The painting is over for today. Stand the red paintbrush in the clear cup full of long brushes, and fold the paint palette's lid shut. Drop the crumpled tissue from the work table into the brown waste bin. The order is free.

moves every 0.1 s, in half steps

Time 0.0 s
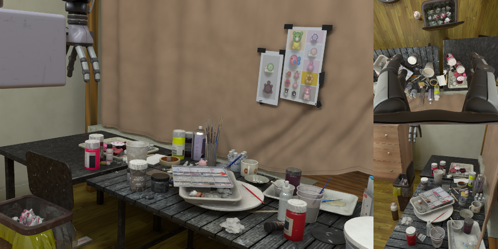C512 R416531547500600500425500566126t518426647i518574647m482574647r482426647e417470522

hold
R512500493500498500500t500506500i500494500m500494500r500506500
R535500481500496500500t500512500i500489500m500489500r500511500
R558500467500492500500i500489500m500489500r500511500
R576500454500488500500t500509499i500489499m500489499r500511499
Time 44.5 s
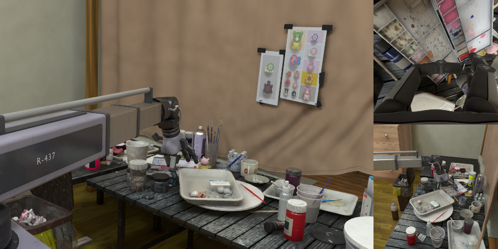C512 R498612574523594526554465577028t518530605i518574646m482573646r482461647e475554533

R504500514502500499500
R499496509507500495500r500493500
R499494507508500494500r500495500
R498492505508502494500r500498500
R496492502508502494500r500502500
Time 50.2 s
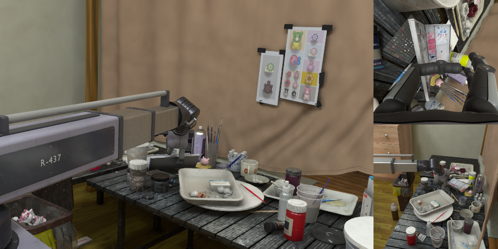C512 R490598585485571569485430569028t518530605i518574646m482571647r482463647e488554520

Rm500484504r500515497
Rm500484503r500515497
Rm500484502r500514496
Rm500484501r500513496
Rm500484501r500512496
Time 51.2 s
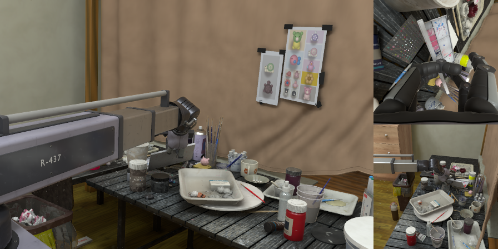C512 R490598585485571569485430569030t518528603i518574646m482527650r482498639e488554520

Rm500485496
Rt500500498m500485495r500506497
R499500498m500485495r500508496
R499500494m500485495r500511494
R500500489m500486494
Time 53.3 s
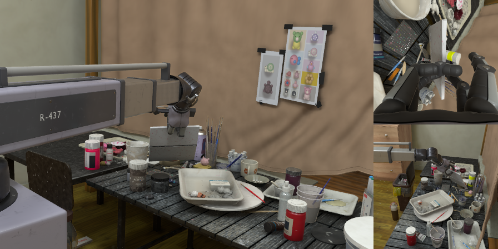C512 R490578582485571569485430569030t518528599i518574646m482515647r482504637e488535517

hold
hold
hold
hold
hold
R500492500e500492500
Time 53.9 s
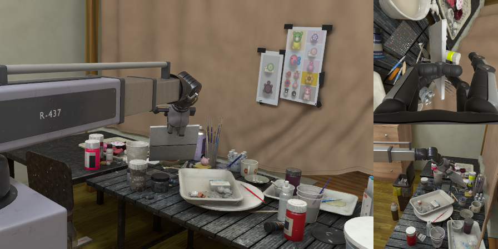C512 R490578582485571569485430569030t518528599i518574646m482515647r482504637e488535517

R500476500e500476500
R500458500e501462497
R500450500e500456496
R500450500e501456497
R500458500e500458500
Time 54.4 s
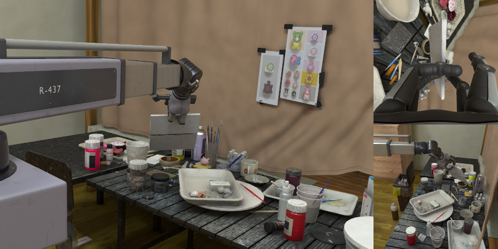C512 R490567582485571569485429569030t518528599i518574646m482515647r482504637e488525517

R500474500e501472502
hold
hold
R508500483500502500500
R517498464501504502500
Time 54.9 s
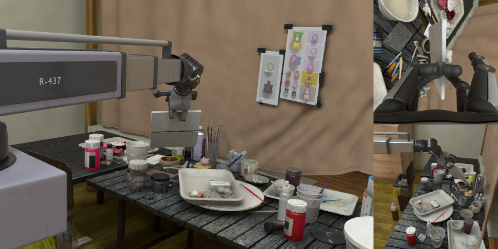C512 R491565580485571569486429569030t518528599i518574646m482515647r482504637e489521516

R523498447501504502500
R527500436501504502500
R532500432499504503500
R536500432499506503500
R543500432
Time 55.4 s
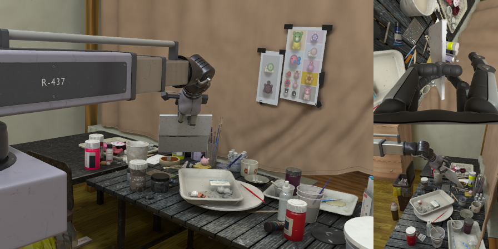C512 R499565564487571570490429570030t518528599i518574646m482515647r482504637e494521500

R544498435500504500500
R549500438500506500500
R550500439500506500500
R548500445499504503500
R542500450499504503500
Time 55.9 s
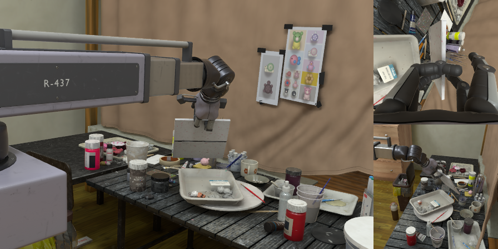C512 R513565546489570570494429570030t518528600i518574646m482515647r482504637e503521484

R532500463
R522500475500502500500
R512500488
hold
hold
hold
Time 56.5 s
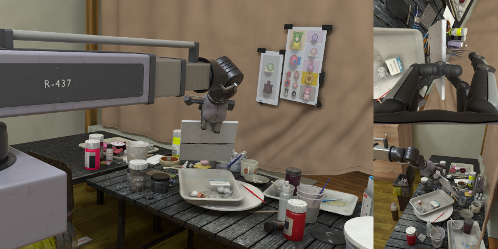C512 R517565541489570570495429570030t518528599i518574646m482515647r482504637e507521479

R500508500493500499500
R500518500487500499500
R500522496484500498500
R500524489484500498500
R501524482482500499500
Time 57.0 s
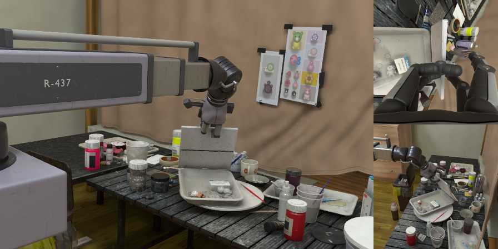C512 R517570539490579561495439579030t518528599i518574646m482515647r482504636e507521482

R502522480480500500500
R500520485482500499500
R500520489481500497500
R500524496478500499500
R501524502473500498500
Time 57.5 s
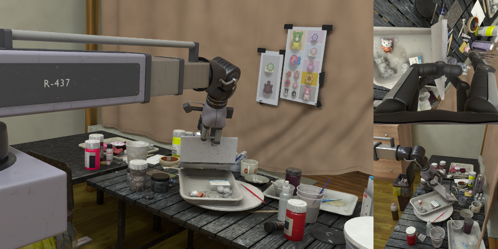C512 R517576536491589544494455589030t518528600i518574646m482515647r482504636e507521487

R501524506471500497500
R498520512472500497500
R500516515473500498500
R498514516471500499500
R499512518471500499500
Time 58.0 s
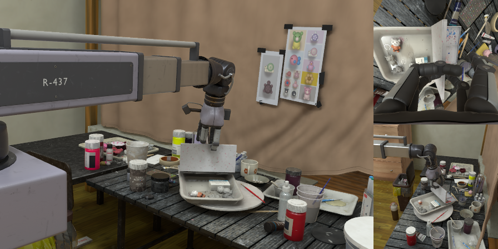C512 R517581538493597522493478597030t518528599i518574646m482515647r482504636e507521504

R498510520473500498500
R499506522473500498500
R498504520473500498500
R499500522472500497500
R499498522472500497500
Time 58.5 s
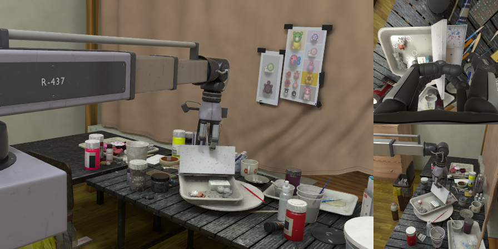C512 R517583543495600496493504600030t518528600i518574646m482515647r482504636e507521524

R497494523471500499500
R499492522471500499500
R500490520473500498500
R499488518478500499500
R500490515482500499500
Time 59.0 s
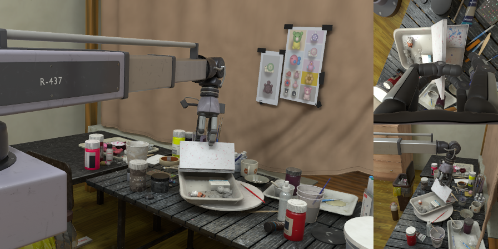C512 R517580548497595470494530595030t518528599i518574646m482515647r482504636e507521543

R498492512487500499500
hold
hold
hold
R501504493506500499500
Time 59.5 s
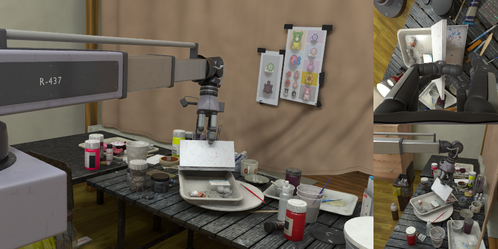C512 R516579549497594467494533594030t518528599i518574646m482515647r482504636e507521548

R501510487515500500500
R500512480523500503500
R501512478529500503500
R502510475531500502500
R502508475531500502500
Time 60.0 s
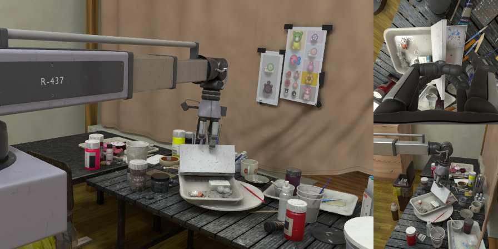C512 R517582544495599490493509599030t518528600i518574646m482515647r482504636e507521531

R502504475531500502500
R501500476529500501500
R501498482522500501500
R502498488516500502500
R500500496509500501500
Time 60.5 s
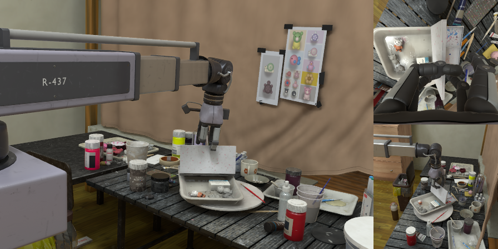C512 R517582540494599512494488599030t518528599i518574646m482515647r482504636e507521512

hold
R500500500
hold
Rt500502505m500508500r500494505
Rt500502504m500511501r500491505
Rt500502504m500515503r500488506
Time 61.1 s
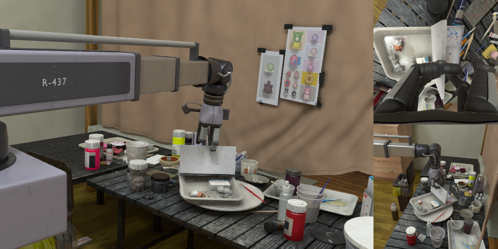C512 R517582540494599512493488599029t518529603i518574646m482520647r482501639e507521511

Rt500501502m500515502r500491505
Rt500500501m500516502r500498503
Rm500516501r500501502
Rm500516500
Rt500499496m500516499r500502500
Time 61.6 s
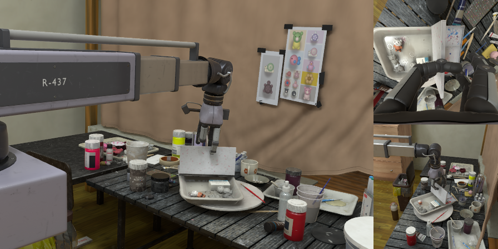C512 R517582540494599512493488599028t518529605i518574646m482543650r482494644e507521511

Rt500499497m500516498
Rm500514498r500501500
Rt500499497m500511499
Rm500508499
Rm500506499
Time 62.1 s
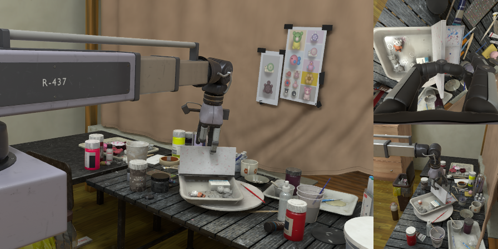C512 R517582540494599512493488599030t518528600i518574646m482562649r482496644e507521511

R500500500m500506499
R499500507497500499500t500500501
R498502516494500496500m500504499
R500502520494500496500m500504499
R498500520494500496500t500501501
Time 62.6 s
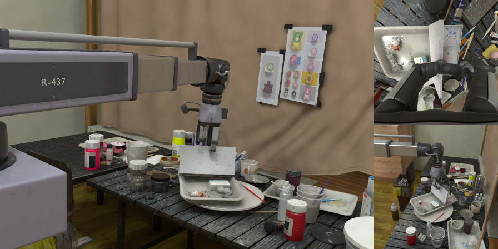C512 R517583542496600509493491599030t518528600i518574646m482569647r482496644e506521516

R499500518494500496500m500503500
R499502518494500496500t500499498m500503500
R497502519494500496500m500503500
R497500519494500496500
Rt500499499
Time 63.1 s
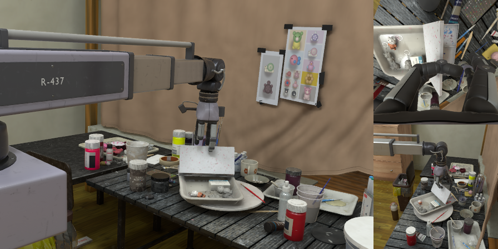C512 R516583548500600503493497600031t518527598i518574646m482574647r482496644e504521524

R501500502
hold
hold
R499500509t500501502
R499500518
R498502520t500501502
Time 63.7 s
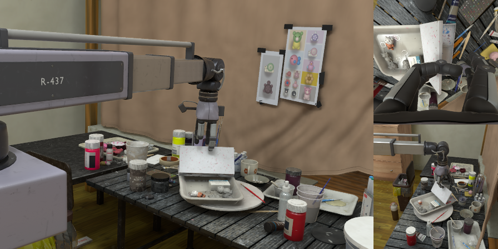C512 R516583550500600503493497600030t518528600i518574646m482574647r482496644e504521526

R498500520498500501500t500501502
R500500520
R499500518t500501502
R498500512
Rt500500498
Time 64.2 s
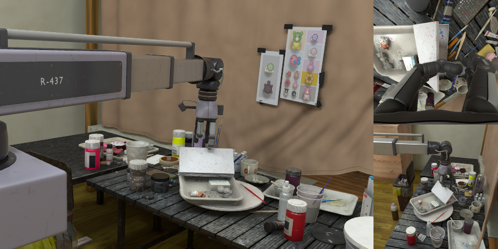C512 R516583554499600502493498600029t518529602i518574646m482574647r482496644e504521531

Rt500499497
hold
R500502500
R500512500e498512501
R500526500e498526501
R500542500e498538501
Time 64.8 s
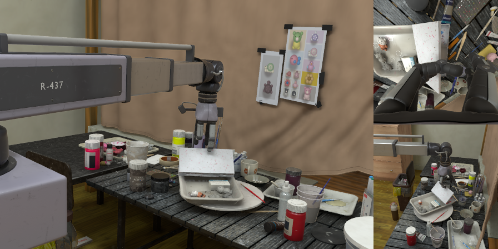C512 R516585554499600502493498600030t518528599i518574646m482574647r482496644e504524531

R500550500t500500501e498542501
R500550500e500544500
R500542500t500500501e500542500
R500526500t500501501e500526500
Rt500501502
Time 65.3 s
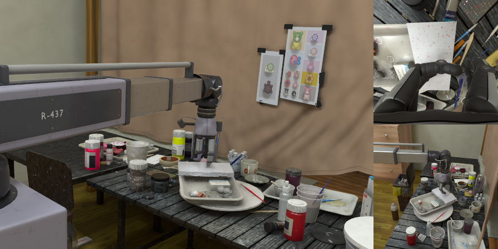C512 R516596554499600502493498600030t518528600i518574646m482574647r482496644e504535531

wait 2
Rt500499498
Rt500499497
Rt500491514i500497500m500499499r500488502
Rt500485526r500486503
Rt500484524i500497500m500498499r500481506
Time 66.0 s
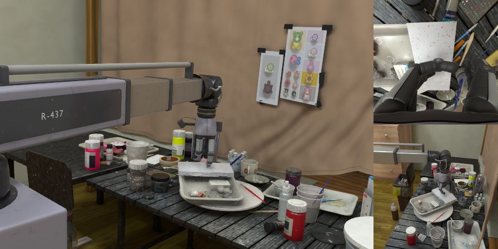C512 R516596554499600502493498600033t518522613i518571647m482573646r482488646e504535531

Rt500482518i500496500m500496500r500480505
Rt500473520i500495500m500494500r500480503
Rt500468521i500495500m500494501r500479502
Rt500464517i500495500m500494500r500479501
Rt500461509r500479500
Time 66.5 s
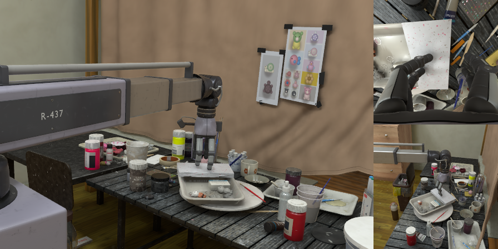C512 R516596554500600502493498600067t518482646i518565647m482566647r482465650e504535531

R502502499500500500500t500464503m500497500r500479499
Rt500468498r500479498
Rt500479497r500479497
Rr500482495
Rr500492497
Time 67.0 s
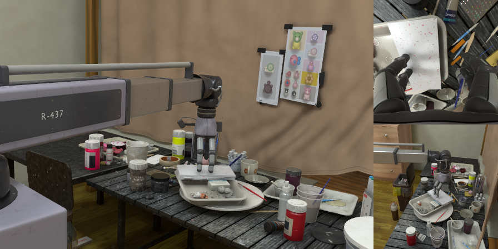C512 R516596554500600502493498600108t518438647i518563647m482563647r482435648e504535531

R508500494r500501499
R524500481r500505500
R538500471504500500500
R544500466511500500500
R539500470513500501500
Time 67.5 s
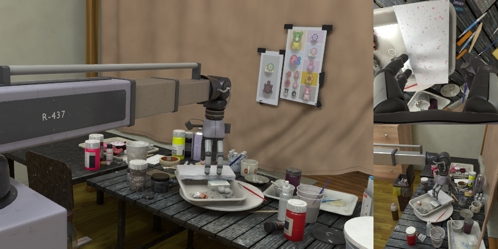C512 R523596549500600506493494600110t518437647i518563647m482563647r482437646e510535524

R528498479513500501500
R517498488511500500500
hold
hold
R500500500
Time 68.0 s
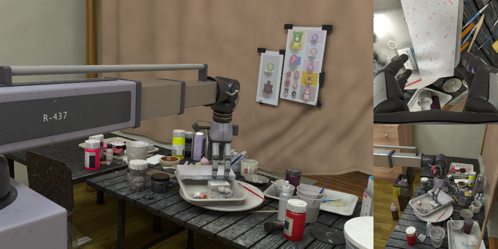C512 R528596546499599513493487599110t518437647i518563647m482563647r482437646e514535517

hold
R498500494503498501500
R495498489504496500500
R496498484504494500500
R496498484504492500500
R495498489
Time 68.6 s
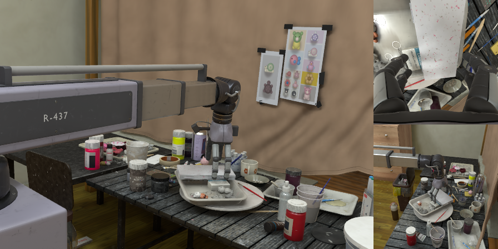C512 R527596543498599516489484598110t518437647i518563647m482563647r482437646e513535512

R498500494503498501500
hold
R500500500500500500500
hold
Rt500510500i500490500m500490500r500511500
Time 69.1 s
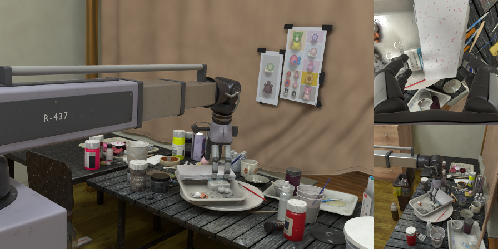C512 R526595542498598517488483598110t518437647i518563647m482563647r482437646e513535511

hold
Rt500510500i500491500m500490500r500510500
Rt500505500i500495500m500495500
hold
hold
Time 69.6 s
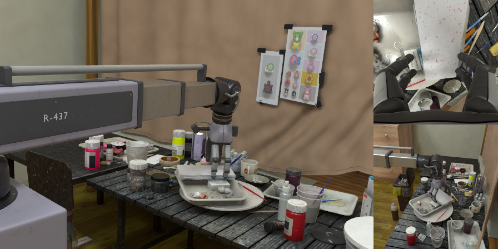C512 R526595542498599517488483598088t518448647i518552647m482552647r482448646e513535511

hold
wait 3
R500504500
R500518500e501518502
R500532500e501532502
R500536500e501536502
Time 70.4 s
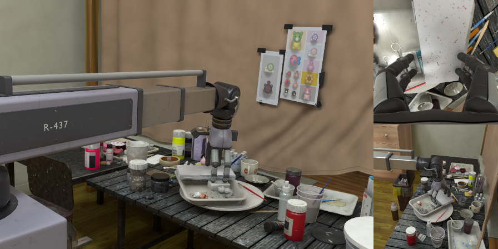C512 R526599542498598517488483598087t518449647i518552646m482552646r482449646e513538511

R500526500e501526502
R501502502i500497501m500497501
Rt500501499i500495501m500495501r500501501
Rt501503498i500494501m500494501
Ri500493501m500493501r500502502
Rt500499500i500493500m500492500
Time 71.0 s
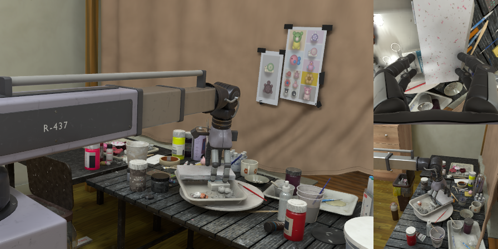C512 R526599542498598518488482598083t519452645i518551647m482551647r482448647e513539511

Ri500492500r500503501
hold
hold
hold
hold
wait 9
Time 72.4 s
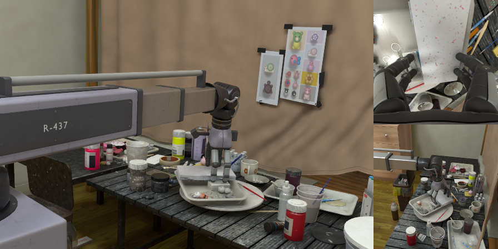C512 R526599542498598518488482598082t518450646i518548646m482548646r482449647e513539511

hold
hold
hold
hold
hold
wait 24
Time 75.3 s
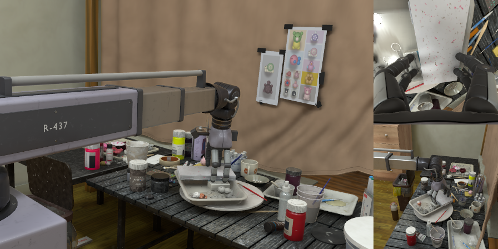C512 R526599542498598518488482598082t518450646i518548646m482547646r482450647e513539511

R500506500i500505500m500505500r500499499
R500512500i500508501m500508501r500498499
R501514502i500509500m500510500r500497499
Rt500499501i500507501m500508501r500494501
R501506502500500500500t500496503i500501501m500502501
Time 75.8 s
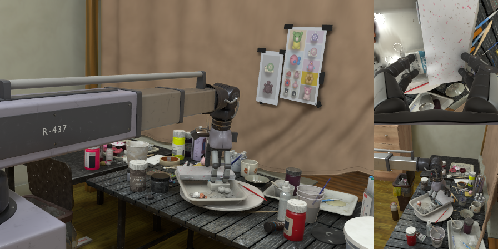C512 R526600541498599515488485598092t518452645i518560646m482560646r482453645e513540512

Rt500494504i500493502m500494502r500495502
hold
R502506504t500495500r500494501
Rt500492500i500490502r500491501
R501508502500500500500t501490499r500490501
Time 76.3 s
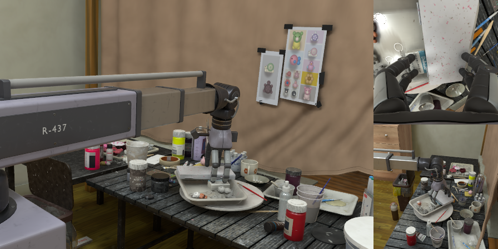C512 R526600541498599514488486598092t518451646i518559646m482560646r482452646e514540513

Rt501490499r500491501
Rr500490501
R501504502t501495500
R501502502
R501506502t499505501r500497501
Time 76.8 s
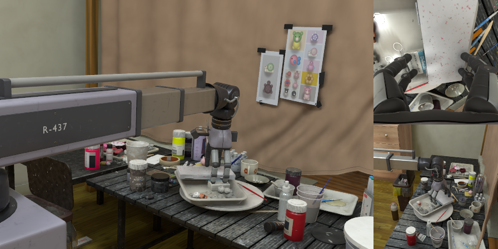C512 R526600542498599514487486598097t519445646i518558647m482558647r482450646e513540513

Rt499510501r500497501
Rt498516502r500495502
R502506504t498520501m500492502r500495502
Rt498522501
Rt499516499r500492501
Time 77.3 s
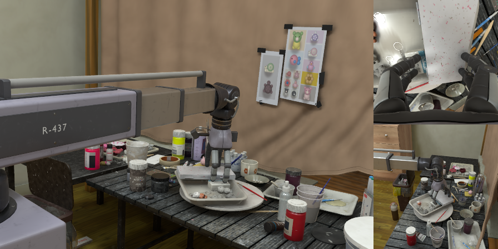C512 R526600542498599514488486598077t517466647i518559647m482559647r482451646e513540513

hold
hold
hold
hold
R501500502e502494504
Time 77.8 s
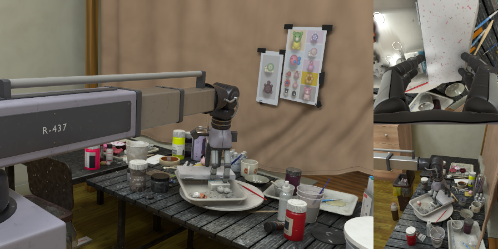C512 R526600542499599514488486598072t517470646i518558647m482558647r482451646e513540513

R501486502e502480504
R501468502t502479501r500497501e503466503
R500458500i500495501m500495501r500501500e501458502
R500468500r500503499e500468500
R500484500e500484500
